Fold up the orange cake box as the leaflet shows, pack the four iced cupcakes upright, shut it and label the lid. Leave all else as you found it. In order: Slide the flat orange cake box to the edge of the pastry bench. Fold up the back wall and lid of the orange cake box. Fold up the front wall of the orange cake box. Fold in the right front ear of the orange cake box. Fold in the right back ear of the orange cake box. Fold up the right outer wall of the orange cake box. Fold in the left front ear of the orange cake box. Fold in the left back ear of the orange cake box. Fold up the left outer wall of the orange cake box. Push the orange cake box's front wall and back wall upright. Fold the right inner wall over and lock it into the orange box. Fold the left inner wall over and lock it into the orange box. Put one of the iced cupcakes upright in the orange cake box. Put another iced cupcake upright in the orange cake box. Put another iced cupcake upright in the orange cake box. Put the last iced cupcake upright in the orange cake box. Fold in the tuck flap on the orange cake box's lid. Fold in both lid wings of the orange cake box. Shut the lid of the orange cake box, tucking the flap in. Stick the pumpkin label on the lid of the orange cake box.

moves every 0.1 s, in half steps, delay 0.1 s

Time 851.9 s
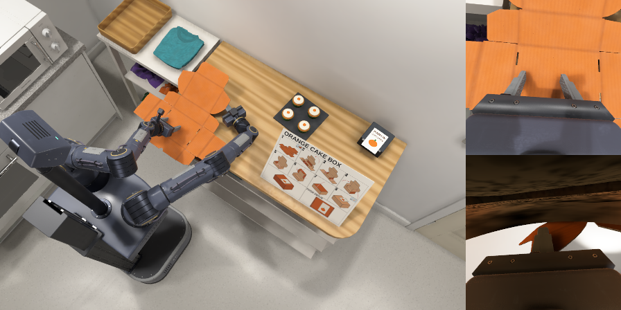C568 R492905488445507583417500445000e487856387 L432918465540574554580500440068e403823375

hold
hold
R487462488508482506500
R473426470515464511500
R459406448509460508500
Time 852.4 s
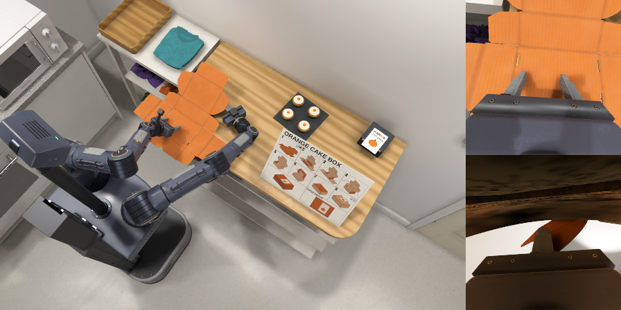C568 R491901487438503579421500438000e487857388 L432918465540574554580500440068e403823375

R446408430500466500500
R434416414492476491500 L494508500
R426436405485484484500e488350441
R421458396480492475500
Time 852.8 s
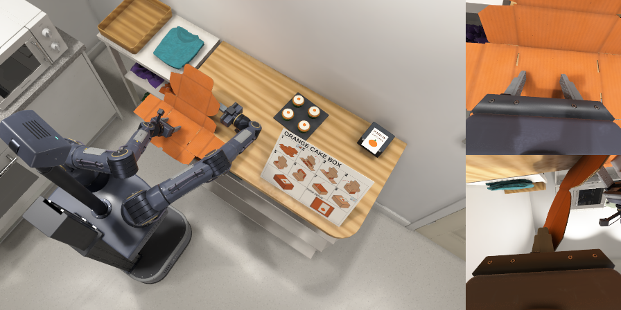C568 R480884472423505564436500423000e487834379 L432918465540574555580500440068e403823375

R417480392476496470500
R417506392475498469500
R420526395476498470500
R436534415482498476500
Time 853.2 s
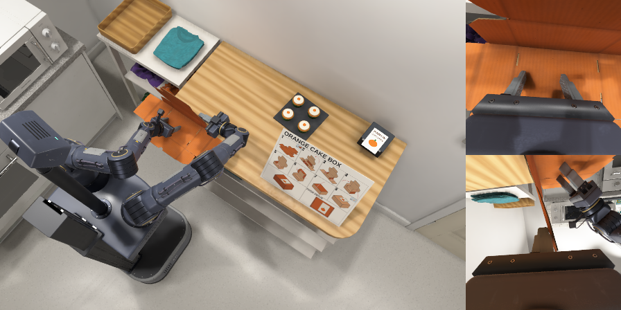C568 R464881451425530560437500422000e478808365 L432918465540573555580500440068e403823375

R451532436487498482500
R474522464491500490500
R493506493497500497500
R526478538506500510500
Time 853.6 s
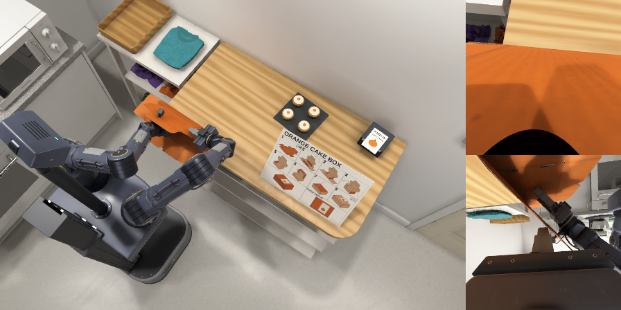C568 R456887440429542557437500422000e474802361 L432918465540574555580500440068e403823375

R555458577516498521500
R573460601521500527500
R576478607524500530500
R579500604525502531500
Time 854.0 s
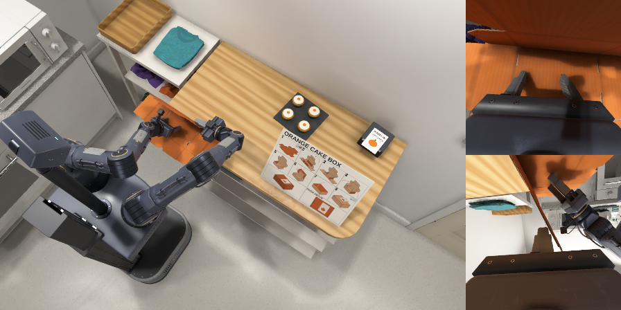C568 R467880455424525560438500422000e482817371 L432918465540574554580500440068e403823375

R584520592524504530500
R594532558516508518500 L494510500493500507500
R598534520503514503500 L494512500484498512500
R586522483484518482500 L494512500481498514500
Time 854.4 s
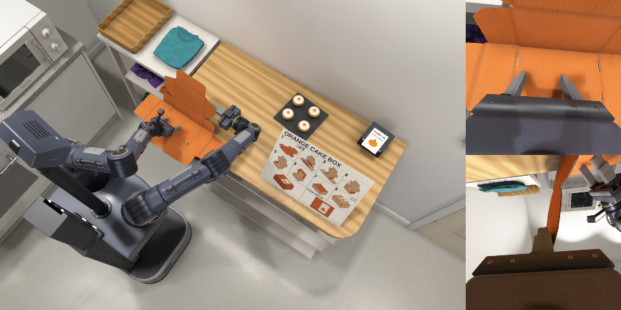C568 R485885470423505564436500423000e488842381 L432918465539576552580500440068e402816381

R564510454472520466500 L494514500479500516500
R513500427496514456500 L495514497479500516500
R463508407528500456500 L495514497481500514500
R433512394549490456500 L495514497481500514500
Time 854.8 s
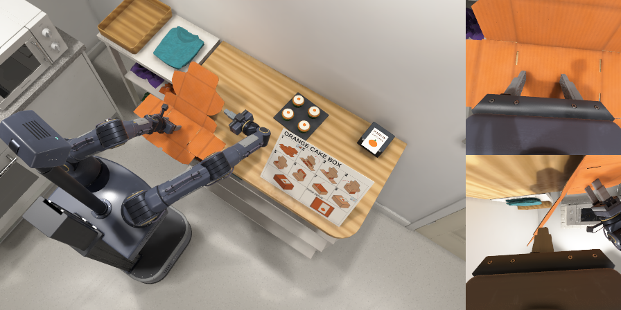C568 R494887460434526571429511430000e488826369 L432918465530585542581500441068e391800409

R424510391557486455500 L496512498481500514500
R422508390560486453500 L494512500481502514500
R422510390558486454500e500478422 L494512500481502514500
R422514390558484454500e501490429 L494512500479500516500
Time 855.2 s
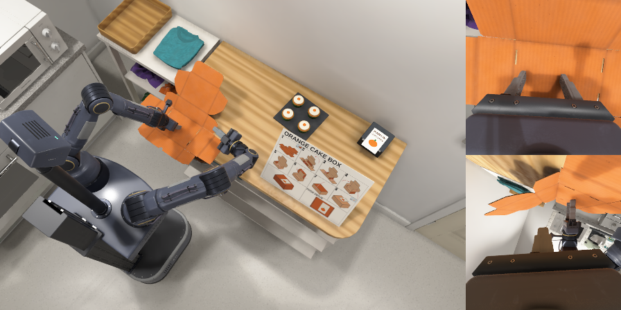C568 R480890438436518574446558439000e488819351 L432919465522592531581500441068e377799437

R423522395558484454500e507506435 L496512501479500516500
R422532400559484455500 L496512501481500514500
R424542405558486457500 L497510500482500513500
R430560418554486458500 L496510498482500513500
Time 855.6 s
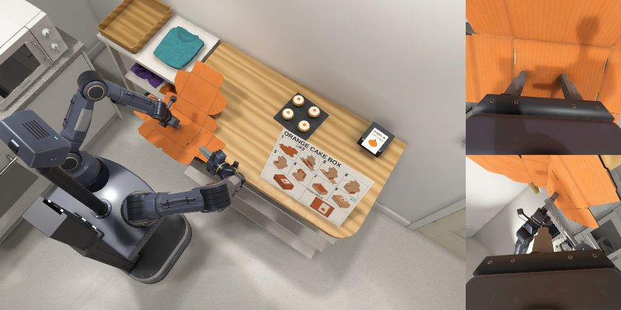C568 R464895416433510573475591466000e490822337 L432919465513598518580500441068e372804449

R442576431549488462500 L496510498482500513500
R459602456539490471500 L496510498487500509500
R478618482524494482500
R489588496510496491500
